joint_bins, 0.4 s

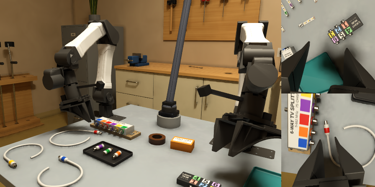R joints 2 -10 132 60 73 74, 251 -204 62, -4 29 -96, 96 29 5, 28. L joints -13 -30 139 45 81 117, 330 298 107, 46 -4 -89, -70 -63 -33, 75. Camera 851 405 354, -82 -53 -23, -54 84 0

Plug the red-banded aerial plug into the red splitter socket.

138 139 147 102 124 149 96 128 128 128 128 128 128 255
